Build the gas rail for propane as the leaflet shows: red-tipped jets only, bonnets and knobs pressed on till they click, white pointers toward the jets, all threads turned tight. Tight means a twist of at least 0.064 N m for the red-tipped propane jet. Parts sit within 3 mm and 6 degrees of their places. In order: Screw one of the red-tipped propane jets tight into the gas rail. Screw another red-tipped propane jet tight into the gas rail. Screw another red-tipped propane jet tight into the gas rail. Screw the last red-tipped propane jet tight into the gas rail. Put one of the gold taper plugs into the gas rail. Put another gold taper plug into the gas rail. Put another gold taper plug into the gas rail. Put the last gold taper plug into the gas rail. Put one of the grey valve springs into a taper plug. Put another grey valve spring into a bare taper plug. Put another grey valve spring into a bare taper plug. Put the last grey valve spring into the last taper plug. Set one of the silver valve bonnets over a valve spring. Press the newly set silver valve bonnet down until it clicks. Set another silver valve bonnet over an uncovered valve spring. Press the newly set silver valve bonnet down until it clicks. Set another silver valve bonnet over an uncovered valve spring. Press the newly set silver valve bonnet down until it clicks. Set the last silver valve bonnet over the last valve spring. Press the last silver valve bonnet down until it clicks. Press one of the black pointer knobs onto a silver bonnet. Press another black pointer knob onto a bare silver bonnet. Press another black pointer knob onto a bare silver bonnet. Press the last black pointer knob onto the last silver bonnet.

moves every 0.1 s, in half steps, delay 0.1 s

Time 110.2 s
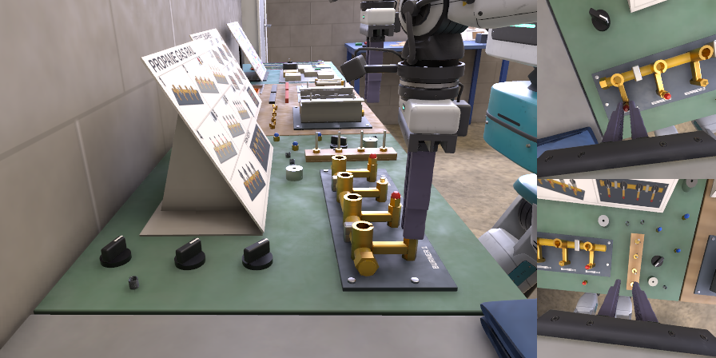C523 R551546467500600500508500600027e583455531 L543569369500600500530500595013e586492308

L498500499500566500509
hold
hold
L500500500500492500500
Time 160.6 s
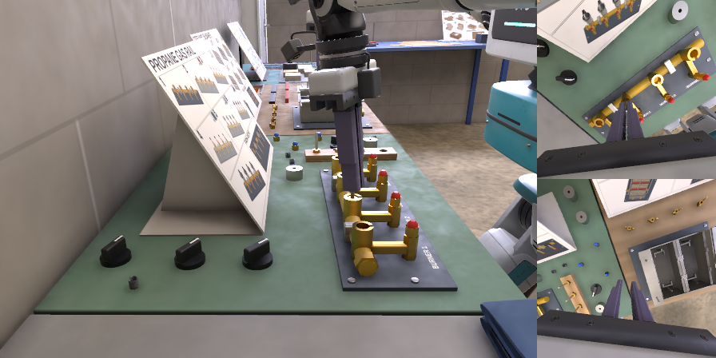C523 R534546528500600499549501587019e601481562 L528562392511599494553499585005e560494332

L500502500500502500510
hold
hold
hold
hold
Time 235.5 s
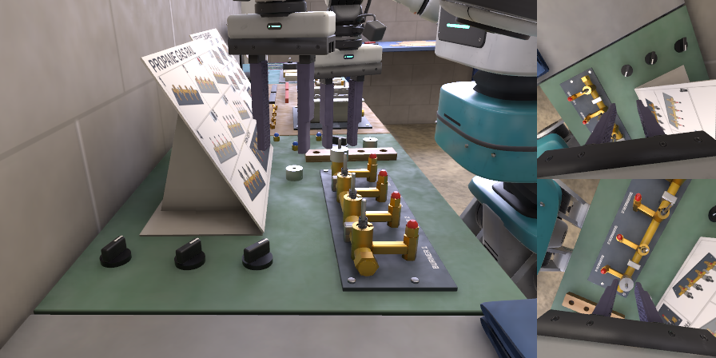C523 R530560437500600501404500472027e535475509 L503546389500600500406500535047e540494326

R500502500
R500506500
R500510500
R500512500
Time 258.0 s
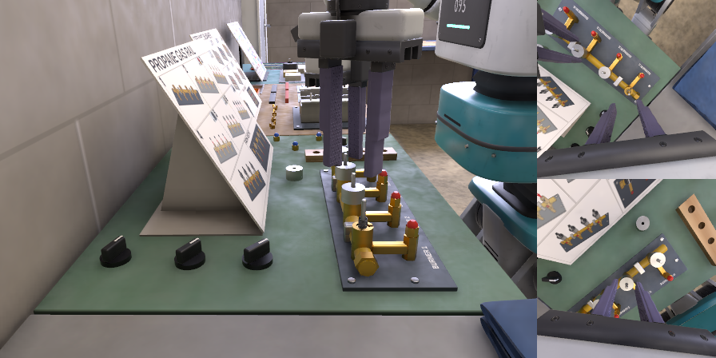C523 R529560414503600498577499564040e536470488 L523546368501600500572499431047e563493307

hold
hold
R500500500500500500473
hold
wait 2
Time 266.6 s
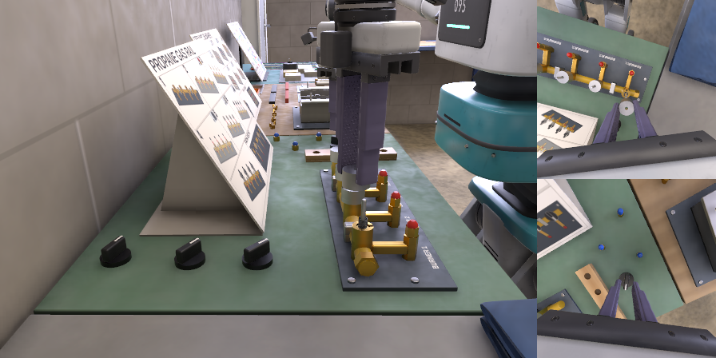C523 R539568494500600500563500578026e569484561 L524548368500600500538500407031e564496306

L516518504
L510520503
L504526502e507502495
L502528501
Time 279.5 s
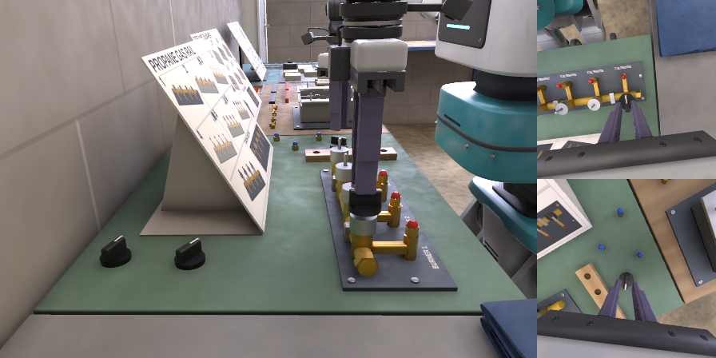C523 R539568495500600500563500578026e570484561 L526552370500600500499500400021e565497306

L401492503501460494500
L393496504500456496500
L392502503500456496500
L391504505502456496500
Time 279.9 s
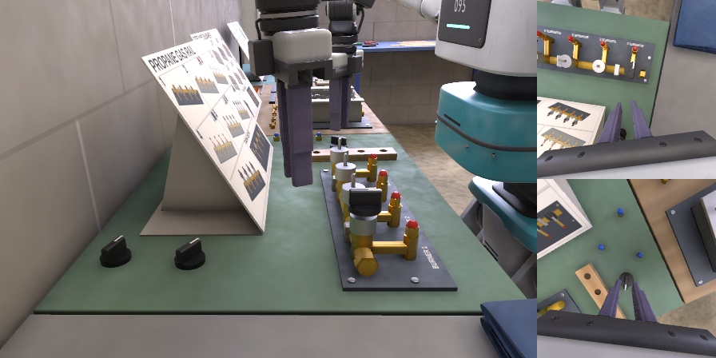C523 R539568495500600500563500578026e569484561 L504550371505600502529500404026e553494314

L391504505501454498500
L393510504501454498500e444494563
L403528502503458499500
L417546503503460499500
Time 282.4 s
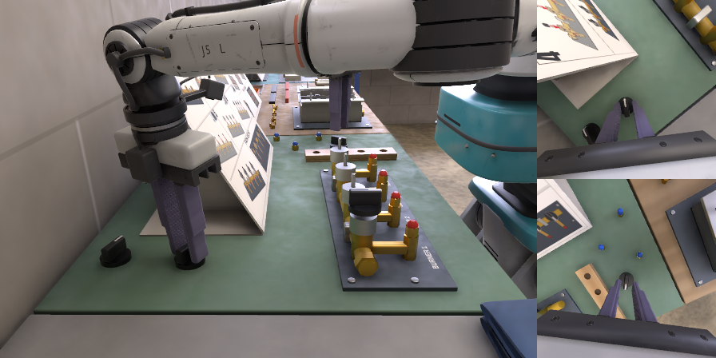C523 R539568495500600500563500578026e570484561 L470576372507599510582500443026e533504335

hold
hold
hold
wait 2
L502478501
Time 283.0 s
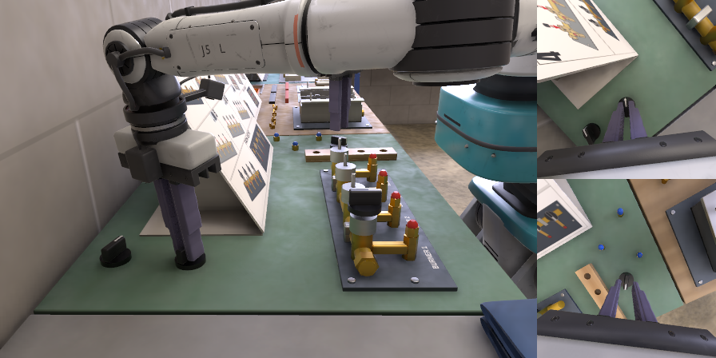C523 R539568495500600500563500578026e570484561 L470576372507599510582500443011e533504335

L507452504
L527434510
L549428519
L570438526
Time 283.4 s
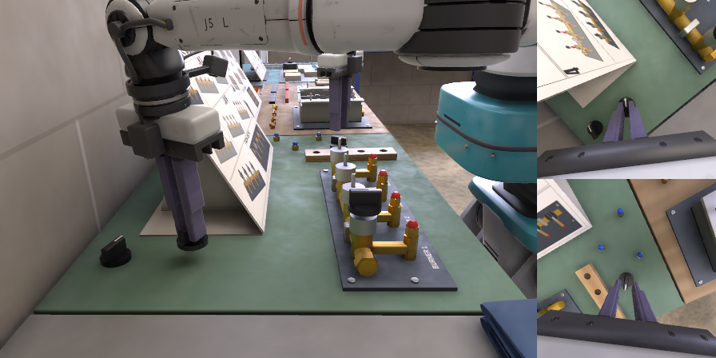C523 R539568495500600500563500578026e570484561 L472567373506599510582500443011e535500332

L585454532499504497500e534476462
L597466539499530497500e527480471
L609472543499560497500e520488479
L612472545502580496500e514490487
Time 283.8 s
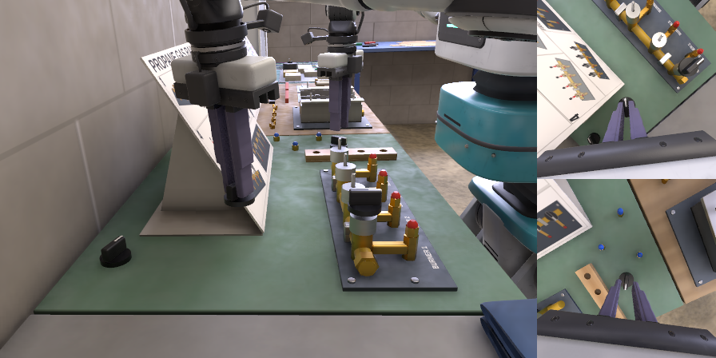C523 R539568494500600500563500578026e569484561 L493555381507599508572500430011e543494323

L609472543502590496500e507490495
L598476537499584497500e502488501
L585480532499572497500
L560486523500552496500
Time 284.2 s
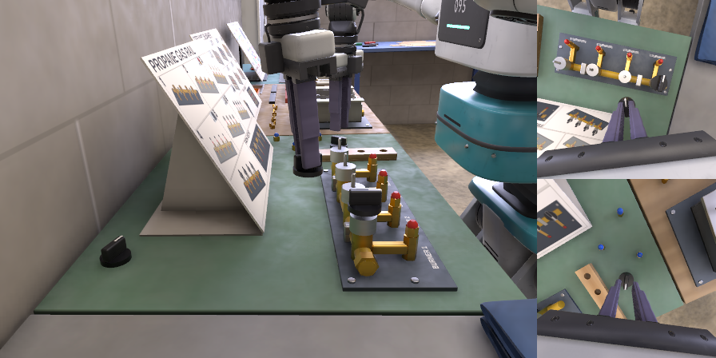C523 R539568494500600500563500578026e570484561 L514550389510599502524500403011e544492322

L537492515500532496500
L518496509501516498500
hold
L500500500
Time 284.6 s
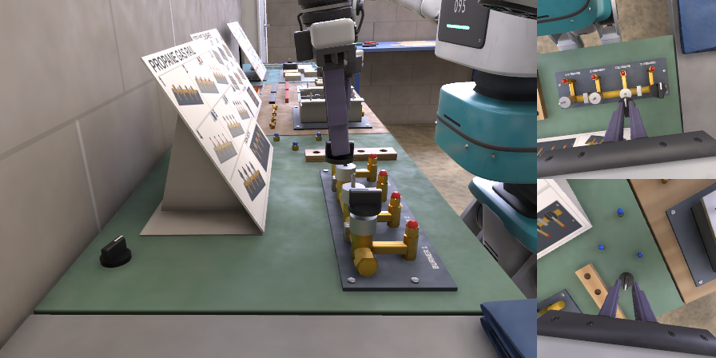C523 R539568495500600500563500578026e570484561 L523548392512599499497500400011e543491324

hold
hold
L516508500
L528516499
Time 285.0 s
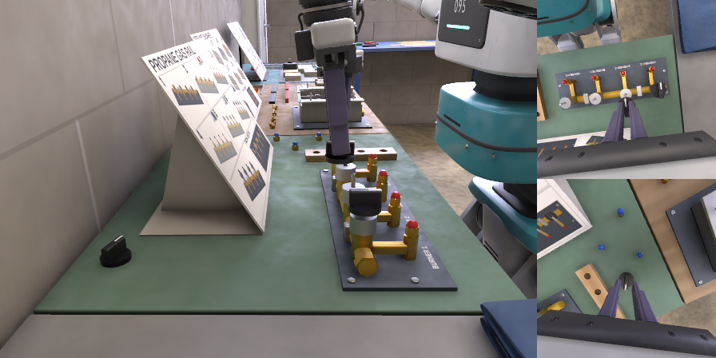C523 R539568494500600500563500578026e570484561 L523548392512599499496500400011e543491324

L525520500501500498500
L518520501
L509518500
L503514499
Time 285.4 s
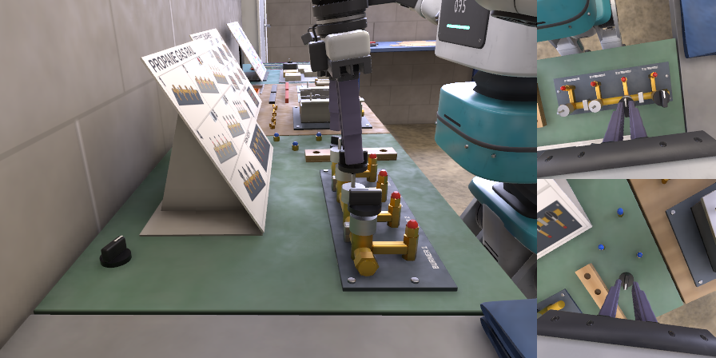C523 R539568494500600500563500578026e570484561 L528552392513599500496500400011e544493322

L500514500
L500514500
L500512500
L500510500
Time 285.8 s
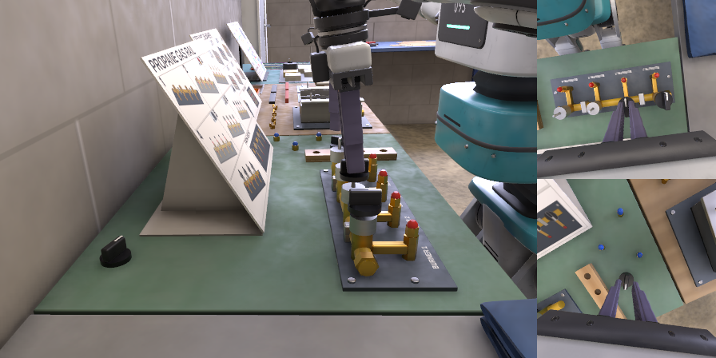C523 R539568495500600500563500578026e570484561 L529555392513599500496500400011e544495322

L500510500
L500512500
L501516498
L501520498
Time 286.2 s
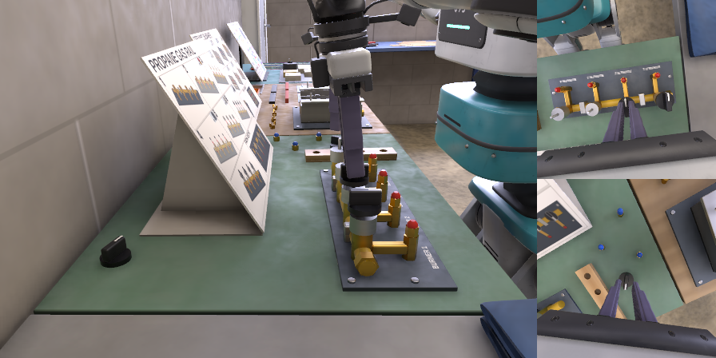C523 R539568495500600500563500578026e570484561 L529557392512599500496500400011e544496321

L503522499
L503524499
hold
hold
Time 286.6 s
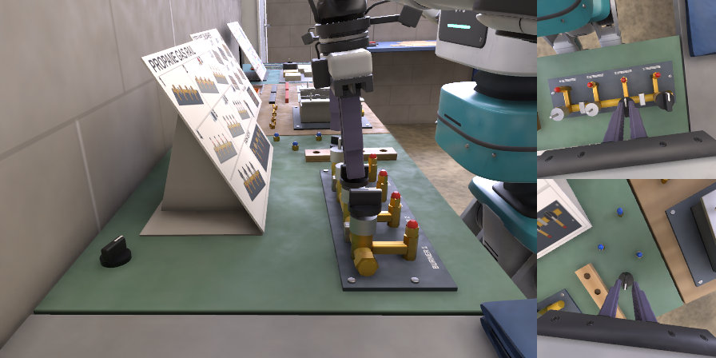C523 R539568495500600500563500578026e569484561 L529557392512599500496500400011e544496321

R496500500 L503512499
L501500498498500499510
L500498500
hold
hold
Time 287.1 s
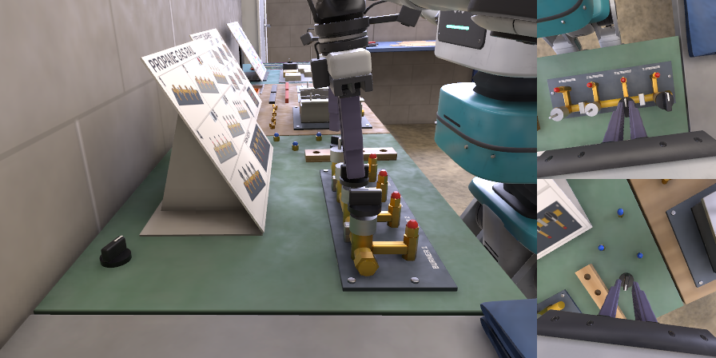C523 R539568495500600500563500578026e569484561 L529557392512599499496499400019e544496322

R500504500 L500496500
R501522498499498497500 L501478498500498500500
R504540497 L499462488501490498500
R503538499500498500500 L497466455501470498500
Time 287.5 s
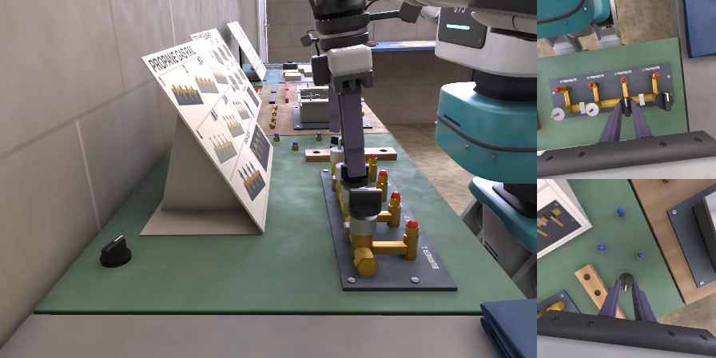C523 R539570494501600500562499578026e569485561 L529555392512599499497499400021e544495322

R503526499 L490480422500450496500e564498444
R501514498 L459492419501438494500
R500508500499500502474 L425498437501434494534
L401502465500432496500
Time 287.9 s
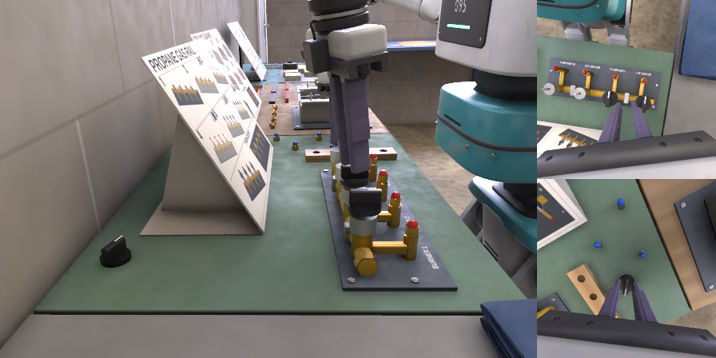C523 R539576494501600500561499579026e567487560 L524549378515599505531500405021e554494313

L389502488502432496500
L385502499502432496500
L383502503504432497500e456492540
L382502504503432499500e456490544
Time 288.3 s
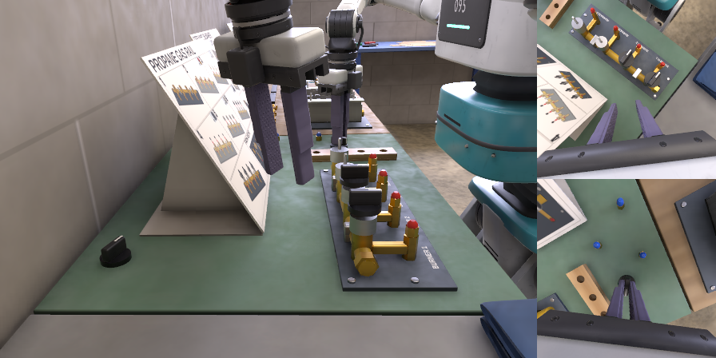C523 R539576494500600500561500579011e567487561 L498549374514598516578499438055e546494319

L382500504504430502500e457492545
L383502507504430502500
L381502506504432502500
L381504506505432503500
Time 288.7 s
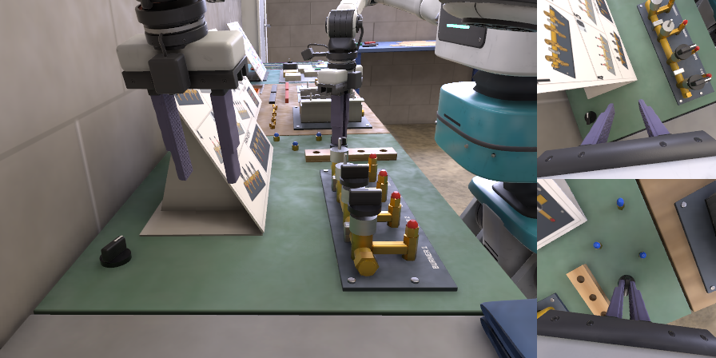C523 R539576494500600500561500579011e567487561 L475549375506597523598499480055e539493328

L385510506504432505500
L394530507504432505500
L410552506504436505500
L438564505502446505500
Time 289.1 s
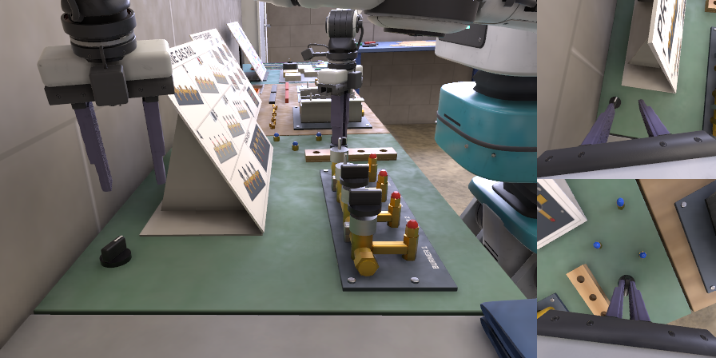C523 R539576494500600500561500579011e567487561 L449554376491596527593498537055e528497346

L466562504500458504500e499524497
L485550503500470504500e508514481
L494534503501480503500
L497518501502490501500
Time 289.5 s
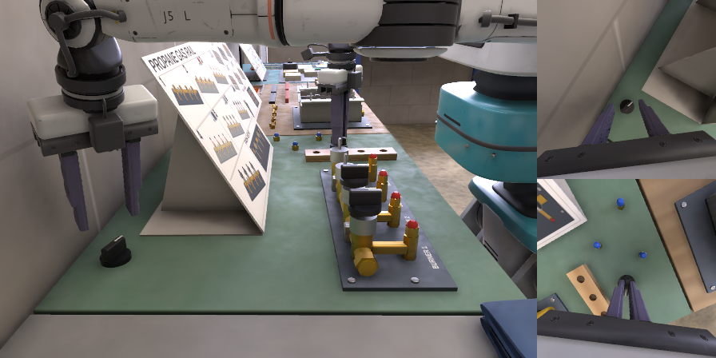C523 R539576494500600500561500579011e567487561 L442565376482596524579500561055e528501345

hold
hold
hold
R499484490500496500500
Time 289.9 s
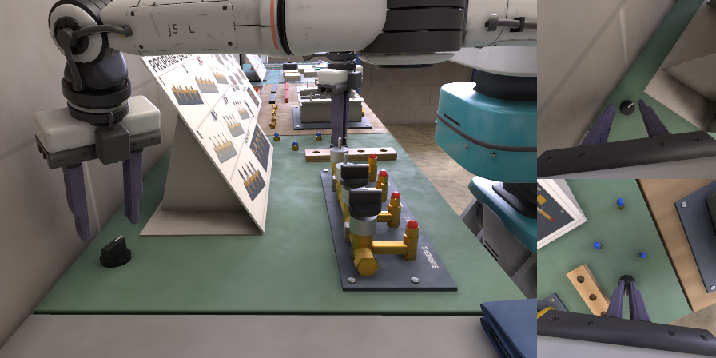C523 R539576494500600500561500579011e567487561 L442567376481595523576500565055e528502344

R498466478500490500500
R497456451501482498500
R493454424501476498500e441452441
R493456408500472500500e434450424 L500502500
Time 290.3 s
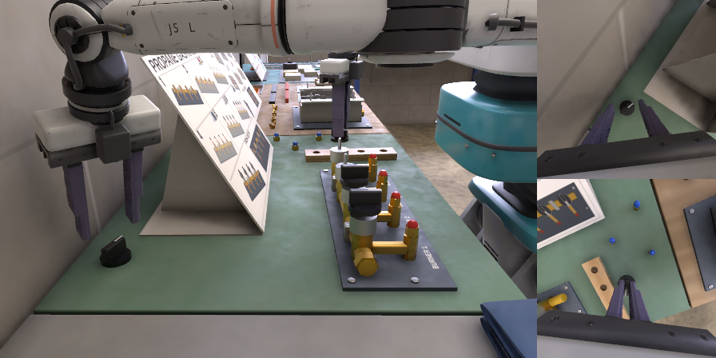C523 R538568484501600501551499586011e559480553 L442567376481595523577500564055e528502344

R493456399497470501500e439458415
R494458397497470501500
R491458398498470499500
R491458398498468499500
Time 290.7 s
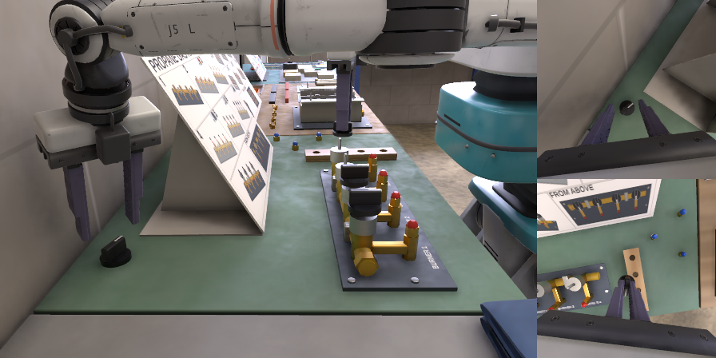C523 R536559464500600501532499595011e548473538 L442567376481595523577500564055e528502344

R493460399498468499500
R494464410497472501500
R495468425497478501500
R496478448497484501500
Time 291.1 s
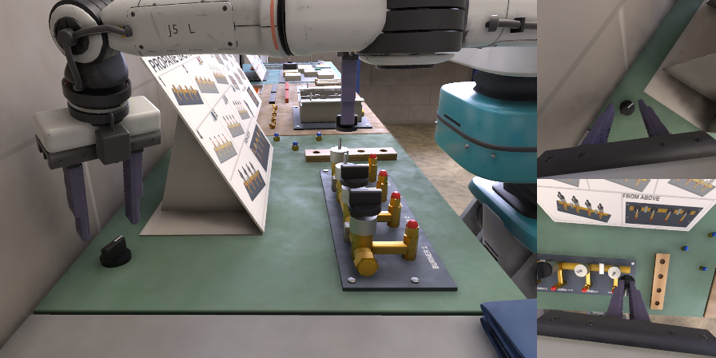C523 R535551443501600500510500599011e540469518 L442567376481595523577500564055e528502344

R497488467500490500500
R497494485500496500500
hold
R500500500
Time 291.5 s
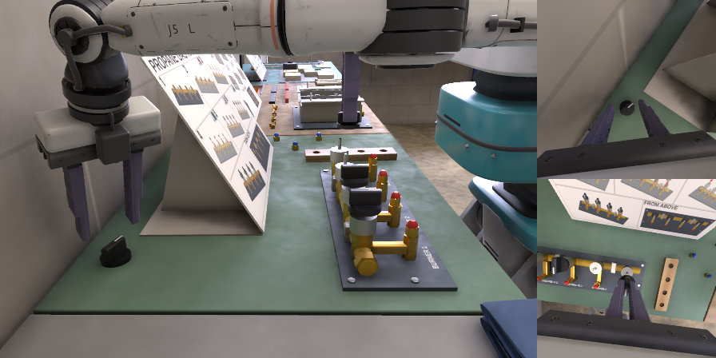C523 R534548437501600500504500600011e538468511 L442567376481595523577500564055e528502344

hold
hold
R490508501
R481516501499500502500
R482520499
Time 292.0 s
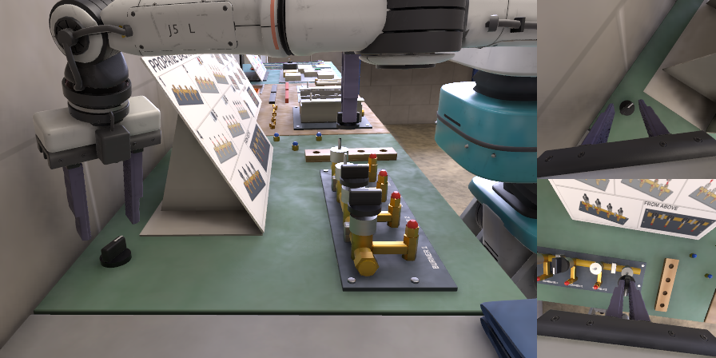C523 R533549437501600500504500600011e538469511 L442567376481595523577500564055e528502344

R488520501
R494518499
R498514499
R500514500
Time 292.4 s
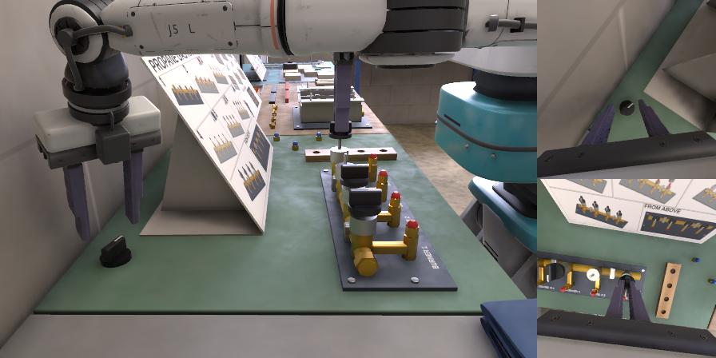C523 R530553437500600500504500600011e536471511 L442567376481595523577500564055e528502344

R500514500
R500512500
R500510500
R500510500
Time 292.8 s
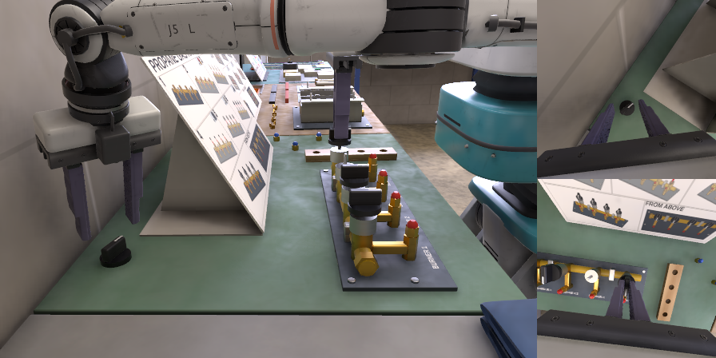C523 R530556437500600500504500600011e536473510 L442567376481595523577500564055e528502344

R500512500
R500514500e500498496
R502520501
R502522501
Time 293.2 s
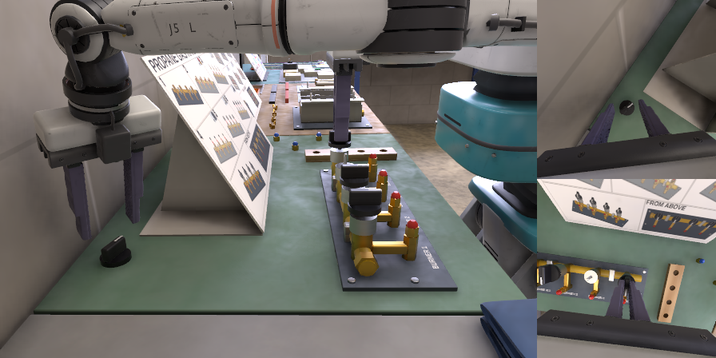C523 R530557437500600499504501600011e536472510 L442567377481595523577500564055e528502344

R499524502
hold
hold
R499510502 L496502498500498500500
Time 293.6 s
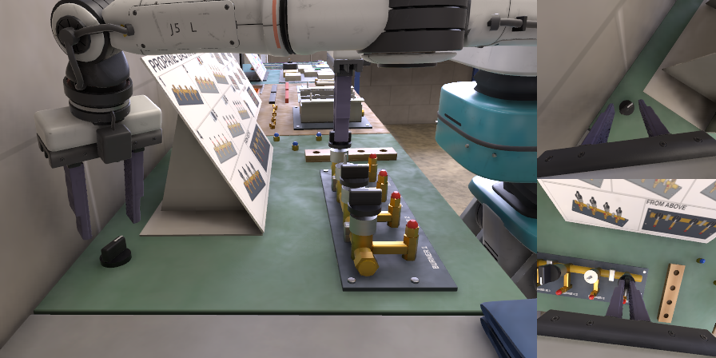C523 R530557437500600499504501600011e536472510 L442567377480595523577500564055e528502344

R499500502500500500510
R499498502
hold
L500498500
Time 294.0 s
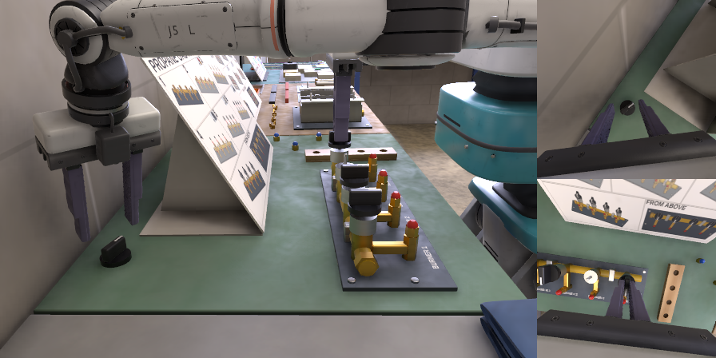C523 R530557437500600499504501600012e536472510 L442567376480595523576500565055e528502344

R500496500 L498502499
R501482503 L500522500501498503500
R499470511 L502540501
R495470538 L501544498
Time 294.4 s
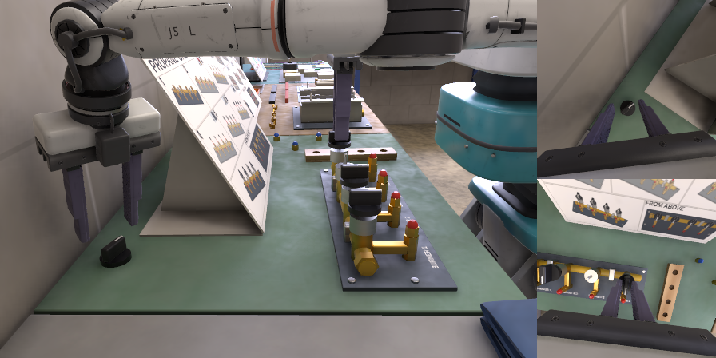C523 R530555437500600499504501600021e537471511 L442569376479595523576500565055e529503343

R490478569 L500538500
R486480590 L502528501
R486480593 L500516500500500500460
R489482583503500499500 L501508498500500500460
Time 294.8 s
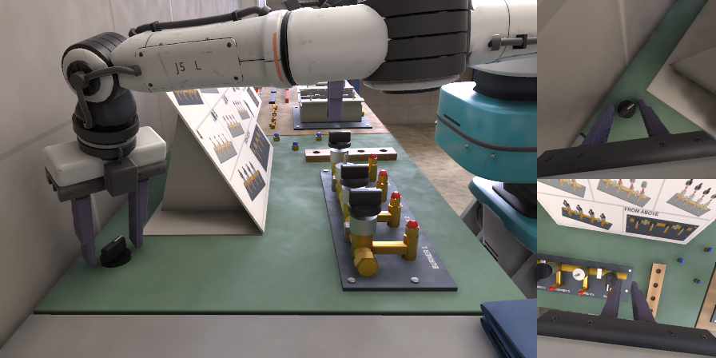C523 R528549451499600499504501600021e542471525 L442577376479595523575500566055e529507343

R490486569 L500504500500500500460
R491490550 L499500497498500499460
R495492531 L500500500498500499490
R499496515 L500500500500500500490
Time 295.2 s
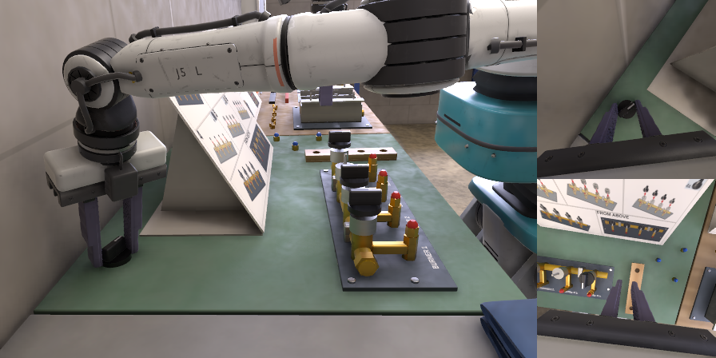C523 R527546466500600499504501600021e549473538 L442578376479595523576500566040e529507343

R500500504 L500500500500500500490
hold
L500500500
R500500500
hold
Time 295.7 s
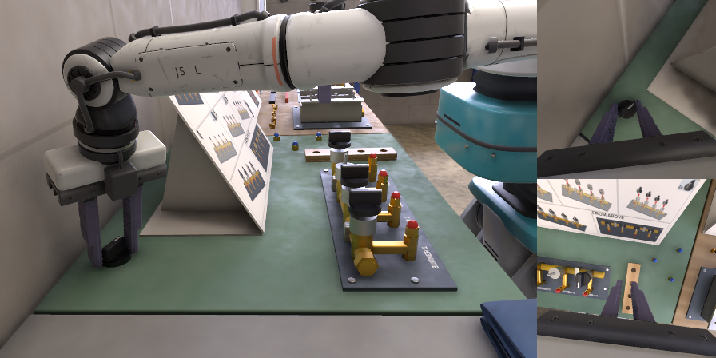C523 R526546468500600500504500600021e550473539 L442578376479595523575501566040e529507344

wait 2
L500480500500504500500
L500456500500510500500
L500432500500516500500
L504418502501522498500
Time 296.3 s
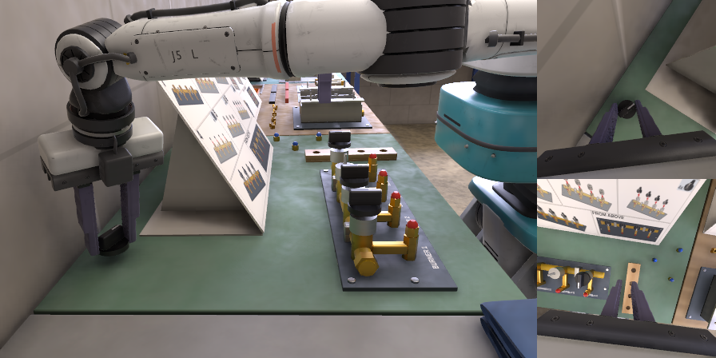C523 R526546468500600500504500600021e550473539 L442572376481595524579501562040e529505344

L513414500501526498500e500456509
L530416500500526500500e510454485
L561428496500528500500
L590448496501532498500
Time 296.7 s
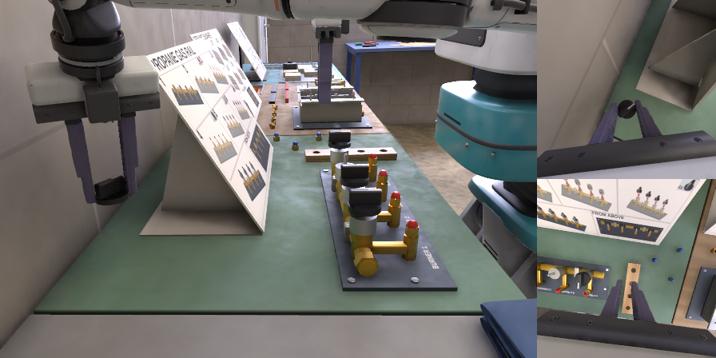C523 R526546468500600500504500600021e549472539 L447553376485595527589501545040e529496344

L607470499501534498500
L616492499501534498500e562498418
L619500498501534498500
L619502498502534496500
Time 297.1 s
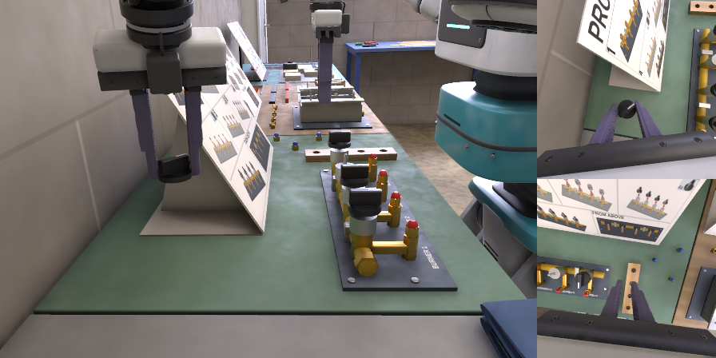C523 R526546468500600500504500600021e550473539 L471547375492595530598502521040e541494325

L618500500502534496500
L619502503500534496500
L616502517499536497500e548504467
L611502535499536497500e535500478
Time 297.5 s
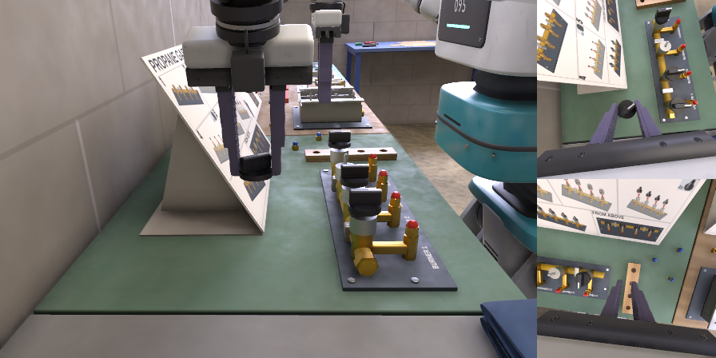C523 R526546468500600500504500600021e550473539 L497548375500595531600501495040e555496312

L595500560501534498500e510498494
L578500583502534496500e479494514
L562500599502534496500e452490533
L551502604501532498500e441484546
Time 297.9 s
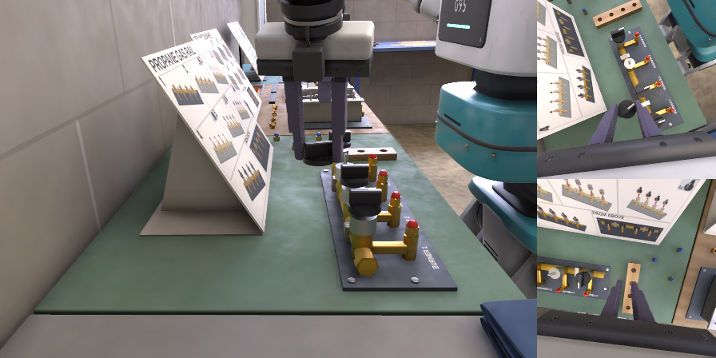C523 R526545468500600500504500600021e550473539 L517548389509595529595500469040e558495310

L542504595500528500500e442488548
L534506580502524501500e450494546
L522510555503518499500e466496534
L512510533503512499500e479500523
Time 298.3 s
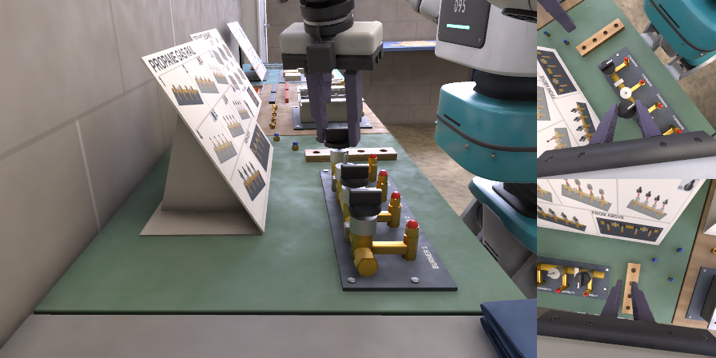C523 R526546468500600500504500600021e550473539 L525549408515595526587500450040e545493321

L505506516
hold
hold
hold
hold
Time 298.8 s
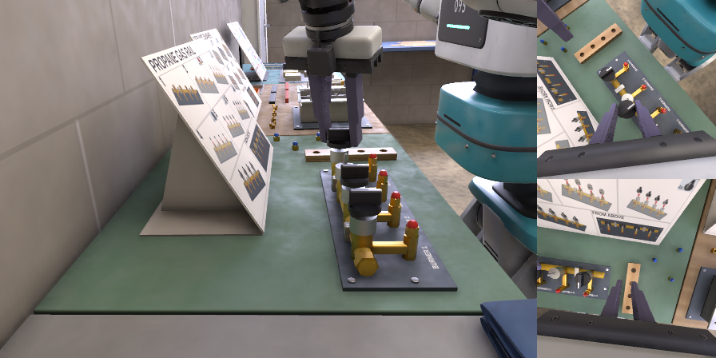C523 R526546468500600500504500600021e550473539 L526550411516595527585501447040e543493324

L509508512498502499500
L518516521498504499500
L518520521
L510518515
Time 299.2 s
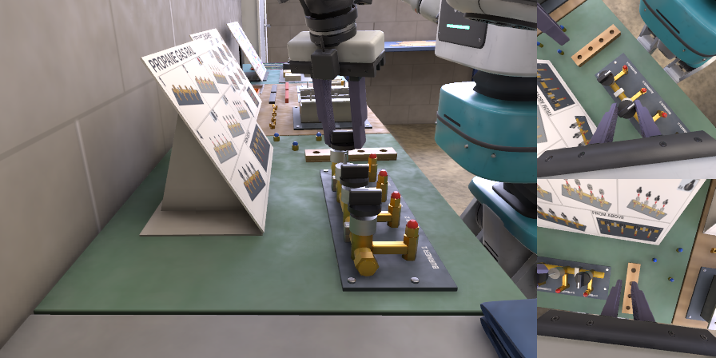C523 R526546468500600500504500600021e550473539 L529552414517595525584500446040e541493326

L505516507
L501516503
L500514500
L500512500
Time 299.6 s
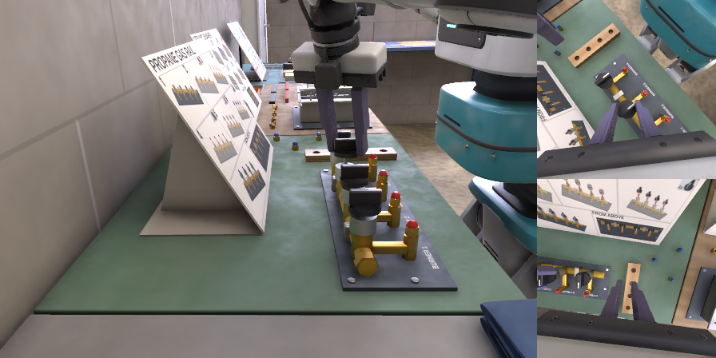C523 R526546468500600500504500600021e550473539 L530556416517595525584500446040e540494327

L500512500
L500512500
L500510500500502500500
L500510500
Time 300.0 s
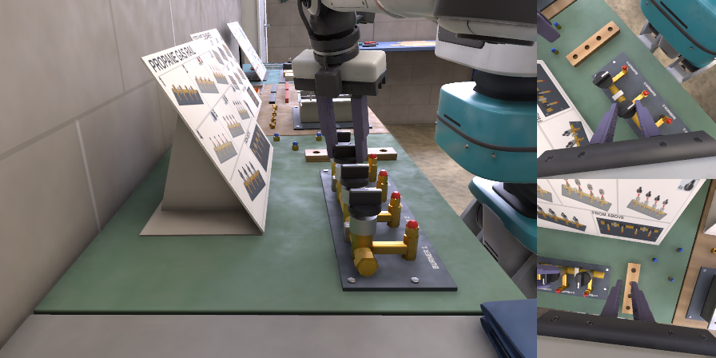C523 R526546468500600500504500600021e550473539 L530558416517595526584500446040e540496327

L502514501
L502518501
L502522501
L504524502
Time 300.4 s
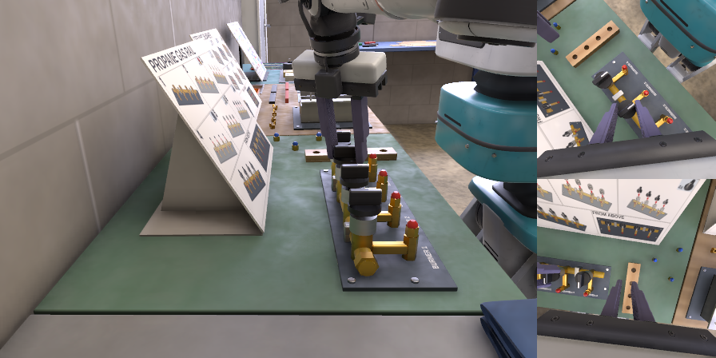C523 R527545468500600500504500600021e550473539 L530559416516595526584500445040e540496327

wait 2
L502510501
L501500498499500497510
L501498498
L500498500
